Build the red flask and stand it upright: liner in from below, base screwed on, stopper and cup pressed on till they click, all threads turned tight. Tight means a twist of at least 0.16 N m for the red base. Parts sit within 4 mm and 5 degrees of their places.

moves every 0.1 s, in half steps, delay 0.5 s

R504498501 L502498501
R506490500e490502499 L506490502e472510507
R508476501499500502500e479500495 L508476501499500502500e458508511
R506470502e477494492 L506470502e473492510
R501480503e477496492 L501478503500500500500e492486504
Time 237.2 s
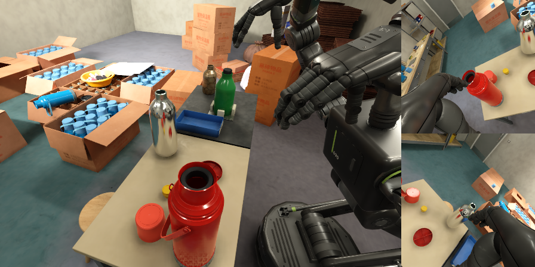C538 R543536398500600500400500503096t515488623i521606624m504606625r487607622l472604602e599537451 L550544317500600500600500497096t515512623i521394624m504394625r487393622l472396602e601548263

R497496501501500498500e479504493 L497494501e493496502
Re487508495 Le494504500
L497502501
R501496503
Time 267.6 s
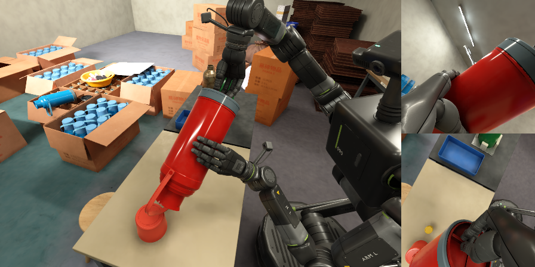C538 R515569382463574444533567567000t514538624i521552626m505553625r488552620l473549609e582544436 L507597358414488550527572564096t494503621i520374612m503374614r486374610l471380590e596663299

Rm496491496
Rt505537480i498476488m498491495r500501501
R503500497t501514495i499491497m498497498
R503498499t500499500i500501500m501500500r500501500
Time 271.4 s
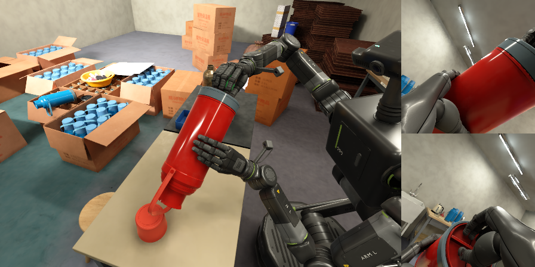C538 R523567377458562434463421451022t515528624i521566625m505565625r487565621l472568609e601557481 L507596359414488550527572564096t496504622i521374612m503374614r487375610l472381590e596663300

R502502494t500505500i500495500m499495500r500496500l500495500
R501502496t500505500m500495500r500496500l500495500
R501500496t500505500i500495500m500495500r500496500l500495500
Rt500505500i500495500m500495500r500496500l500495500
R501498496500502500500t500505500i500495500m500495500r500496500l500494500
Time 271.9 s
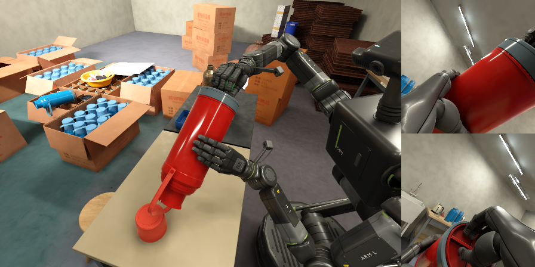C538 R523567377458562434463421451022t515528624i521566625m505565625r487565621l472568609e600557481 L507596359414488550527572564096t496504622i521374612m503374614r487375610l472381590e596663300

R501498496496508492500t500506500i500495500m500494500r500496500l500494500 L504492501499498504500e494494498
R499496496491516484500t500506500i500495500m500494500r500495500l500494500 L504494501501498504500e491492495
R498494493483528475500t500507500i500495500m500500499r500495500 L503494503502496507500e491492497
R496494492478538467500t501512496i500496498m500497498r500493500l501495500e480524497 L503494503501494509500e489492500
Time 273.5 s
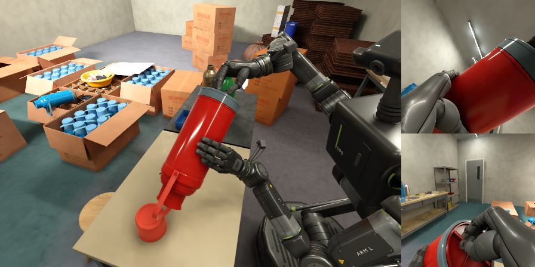C538 R519565376454565440411463528000t517541624i521555626m503553625r488550621l473550609e592553471 L507596359411475537510570571096t495504622i520374612m503374614r486375610l471381590e593661302

R497502501485530471500e491484465 L501492503501494504500
R498502499482528473500t504543472i498471484 L501492503502494505500
R500502500484528473500 L499494502502494505500
R499504502485528471500 L499494502501494504500
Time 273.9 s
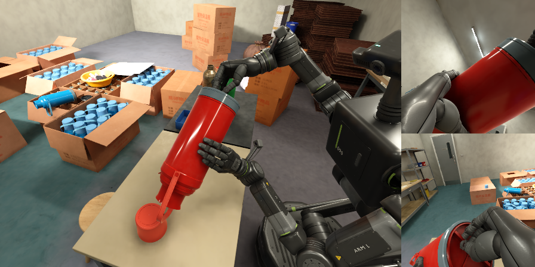C538 R517565376454567442416489553000t516541624i520556626m501553625r488550621l473550609e590548463 L506596359410470533504568573096t495504621i520374612m503374614r487375610l471381590e592661305

R499504502484530473500 L499492502501494504500
R499504502482530473500 L501492503501496504500
R502504501482528473500 L501492503502496505500
R502504501483528471500 L501494503502494505500
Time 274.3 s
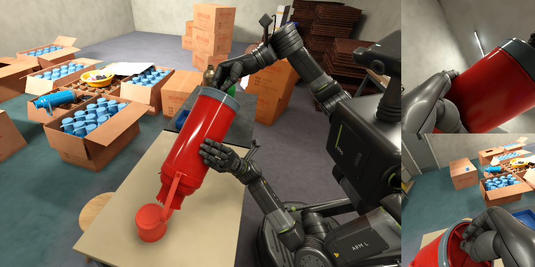C538 R516565377455569443430512570000t516541624i521556626m501553625r488550621l473550609e589545457 L506596359410467529500567575096t495504622i520374612m503374614r486375610l471381590e592660307

R500506500485528471500 L499494502501494504500
R500506500484528473500e490500469 L499494502501494503500
R502504501484528473500t503543472m504484491 L501492503501494503500
R504504501484528473500 L501492504501494504500
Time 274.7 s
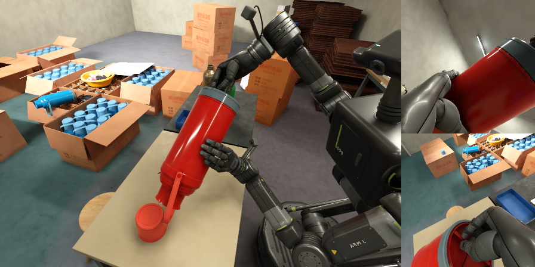C538 R515566379456571444450533580000t516540624i521555626m501553625r488550621l473550609e586544451 L506596359411463526495565576096t495504622i520374612m503374614r486375610l471381590e591660308

R504504501482530473500 L499492504501494504500
R504506499482530473500 L499494504501496504500
R504506499484528473500 L501494504501496504500
R504506499484528473500 L501494503501494504500
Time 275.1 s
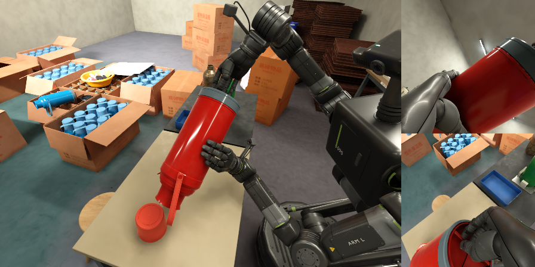C538 R515567380459572444476551583000t516540624i521555626m501553625r488550620l473550609e584544445 L506596359411460521490563577096t495503622i520374611m503374614r486375610l471381590e590659311

R506506500482528473500e493502476 L501492504501494504500
R506506500484526473500 L499492504501494504500
R506504500486524478500e497498480 Le486486504
R505504498489518483500t502543472r500497499 L501494503499496502500
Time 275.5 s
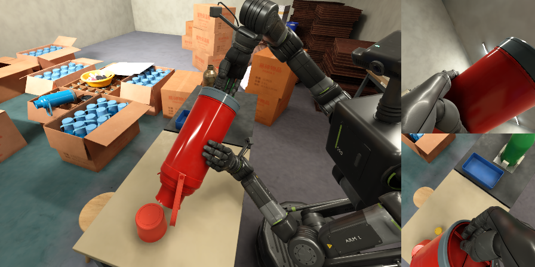C538 R515568381461573444505562578000t516540624i522555626m503553625r488550620l473550609e582545440 L505596359412457517485561578096t496503622i520374611m503374614r486375610l471381590e589659313

Re500498487 L501492503e488488498
R504502495497502497500
hold
hold
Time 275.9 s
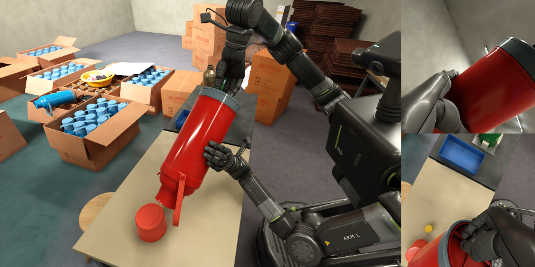C538 R515569382464574443533567566000t516540624i522555626m503553625r488550620l473550609e580546436 L505596359413453513480559578096t496503622i520374611m503374614r486375610l471381590e588658315

R505500498t500534482i498477489m502488494
R504498499t499512495i499492497m501496498r500499500
R506494500t500499500i500501500m499500500r500501500l500501500
R509490503t500499500i501501500m499501500r500502500l500502500
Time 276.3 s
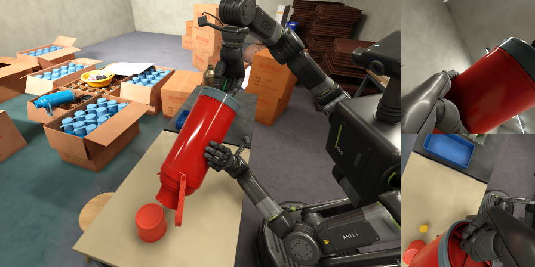C538 R515569382464574443543568560000t516540624i522555626m503553625r487550621l473550609e581545435 L505596359413452512479558579096t496503622i520374611m503374614r486375610l471381590e586656314

R511488506503496503500t500499500i501502500m500502500r500503500l500503500
R510486508507490509500t500499499i500502499m500502499r500503500l500503500 L501496498497500497500
R507484505512480519500t500495499i500505499m500505499r500507500l500506500 L501496496496504494500
R504484501517470529500t499490500i500510500m500510500r500512500l499514500 L503494497496506494500
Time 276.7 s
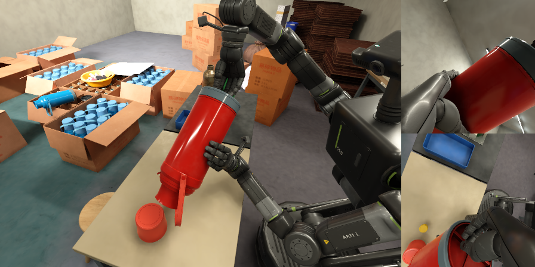C538 R516569382464573442543568559000t516539624i521556626m504554626r487550621l473550609e581545435 L505596360413452512479558579096t496503622i520374611m503374614r486375610l471381590e586656315

R503486497524458540500i500507500m501509500l500510500 L505494498494508494500
R503488492531446549500i499503500r500507501l500507500 L506494496493510491500
R503488491535438557500l500504500e530482542 L506492496493512489500
R507488487538434560500 L504492495491514488500
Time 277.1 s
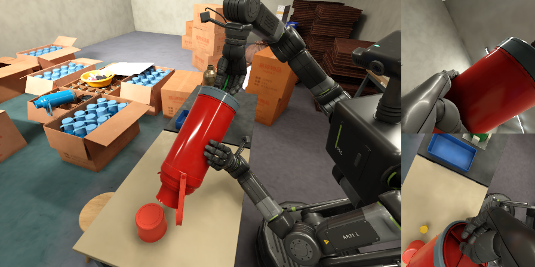C538 R517567383464574443537567564005t516537624i522558625m503556625r487554621l473553609e582544436 L505596360412454513480559578096t497503622i520374611m503374614r487375610l472381590e586656314

R510490489540434563500 L505494498491514488500
R510492489540432563500 L504494495491512488500
R512492489540432563500e525516568 L504492495491512488500
R514494490538432562500e523524567 L504492495491514488500
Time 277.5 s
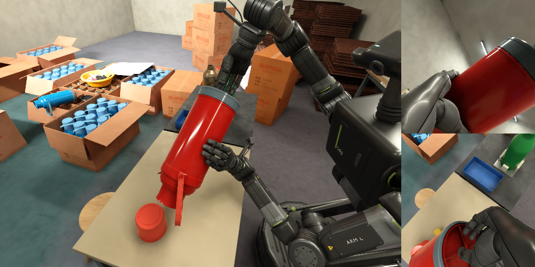C538 R517565382460573444490557582022t515528624i521566625m504565625r487565621l473565609e587540442 L506596359411460521490563577096t497503622i520374611m503374614r487375610l472381590e588658310

R516498491538434562500e518536570 L505494498491514488500
R517500493538432562500e513548572 L505492498493514489500
R517502495539432564500e511556572 L504490495491512490500
R518502498539432564500e511560565 L504490495491512490500
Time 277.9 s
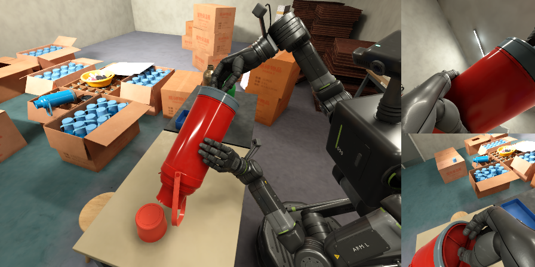C538 R518563380455570444432514572023t515528624i521566625m504566625r487566622l472567610e594539455 L506596359410470532503568573096t497503622i520374611m503374614r487375610l472381590e590659304

R515506499540432563500e512556555 L504492495491514488500
R512506502538432562500e513544541 L506490496491514488500
R511508504538432562500 L506490496491514490500
R511506506538432562500 L505492493491514490500
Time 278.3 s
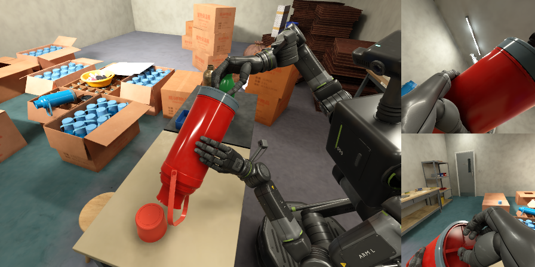C538 R520563378454565440412461526023t515528624i521566625m504566625r487566622l472567610e598546470 L506596359412481543517571568096t497503622i520374611m503374614r487375610l472381590e592659298

R508504507537430564500 L505490493493512489500
R506506508540430563500 L505492493493512489500
R502510511540432563500 L502492494491514488500
R500508511540432563500 L502490494491514488500
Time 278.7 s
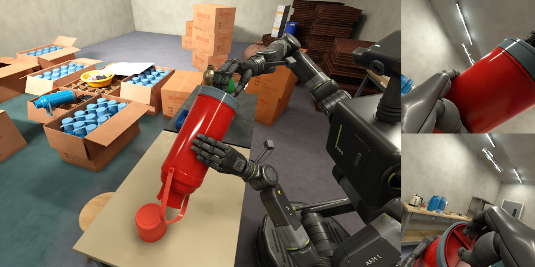C538 R524565378455562435441425469023t515528624i521566625m504566625r487566622l472567609e601557482 L507596359415492552531573561096t497503622i520374611m503374614r487375610l472381590e591657292

R499506510540432561500 L504492495491512488500
R497502509540432561500 L504492495491512488500
R495500509540430563500 L505490493491514488500
R492500506540432561500 L504490495491514488500
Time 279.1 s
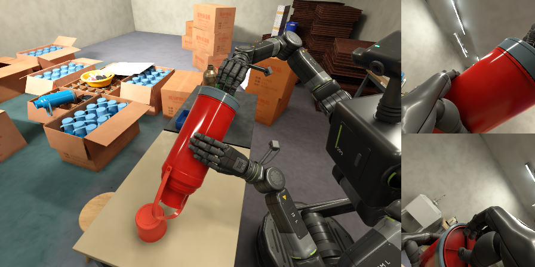C538 R525567380460562432505427431023t515528624i521566625m504566625r487566622l472567609e601555480 L508596358421502561543573553096t497504622i520374611m503374614r487375610l472381590e590653284

R492498504537436558500 L504490495493512491500e494456464
R493494502531444549500 L503492497494510492500
R494494500526456541500 L503492497494510494500
R495496496521468531500 L503492499495508496500
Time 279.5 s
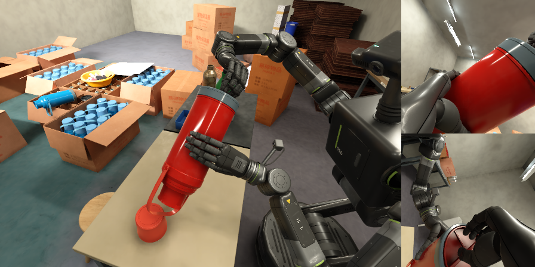C538 R524569383466565432567466434023t515528624i521566625m504566625r487566622l472567609e590554468 L508595358428514568555571544096t497503622i520374611m503374614r487375610l472381590e588646275

R496500492512478519500 L501492498497504497500
R495506490507488511500
R498506495502496505500
hold
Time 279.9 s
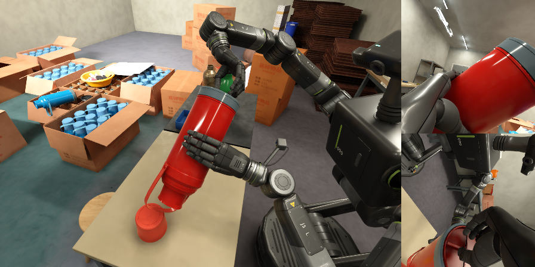C538 R522570384469569434594513469023t515528624i521566625m504566625r487566622l472567610e581551451 L508595357436523573564568535096t497503622i520374611m503374614r487375610l472381590e586637268

R504496499
hold
hold
hold
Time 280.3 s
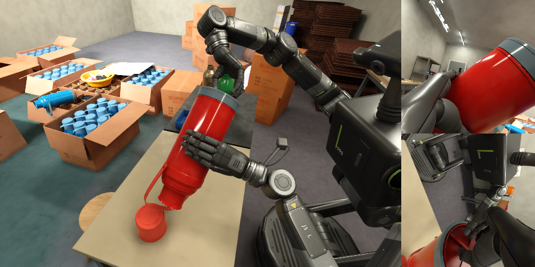C538 R520571383469570436595527484023t515528624i521566625m504566625r487566622l472567610e579550442 L508595357439526575567567532096t497503622i520374612m503374614r487375610l472381590e586633265

R503498503 L504496501
R505498504 L505496504
hold
hold
hold
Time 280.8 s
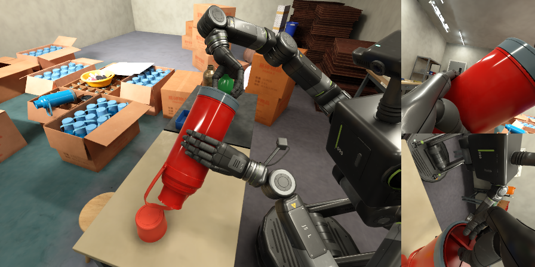C538 R520571383469570436595527484023t515528624i521566625m504566625r487566622l472567610e579550442 L508595357438526575567567532096t497503622i520374612m503374614r487375610l472381590e586633265

R501502498t500503500i500498500m500497500r500497500l500496500
R499506496t500505500i500496500m500495500r500494500l500494500
R499504496t500505500l500494500
Rt500504500i500496500m500495500r501494500l500494500
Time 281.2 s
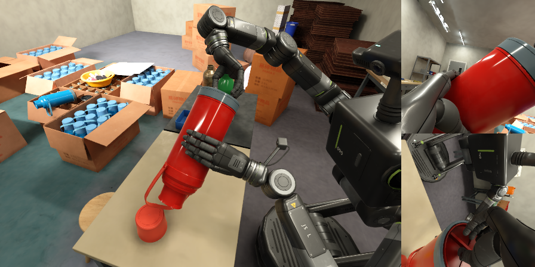C538 R520571383469570436595527484023t515528624i521566625m504566625r487566622l472567609e579550442 L508595357438526574567567532096t497503622i520374612m503374614r487375610l472381590e586634265

Rt499504500i500496500m500495500r501494500l500494500
Rt499504500i500496500m500495500r500494500l500494500
R507500498496506494500t500505500i500496500m500495500r500494500l501494500 L503492503501500503500
R508502496490516486500t500505500i500496500m500495500 L503494503501498504500
R507502498485524476500t500506500i500495500m500494500 L503494503502496505500
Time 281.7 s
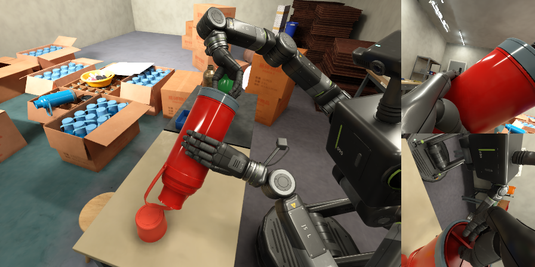C538 R520572382469570436595527483016t516531624i521562625m504562625r487561622l472562610e579550442 L508595357438526574567567532096t496503622i520374612m503374614r487375610l472381590e586634265

R509502499483528471500i500495500e504512531 L505492504502494505500
R510500497483530471500t501510497i500496499m501497499r500497500l500498500 L504492506502494507500
R510498495483532471500t504529487i499488494m501494496 L504492506502494507500
R510500495480532472500t507544474i499479489m501489493 L505494504502494507500
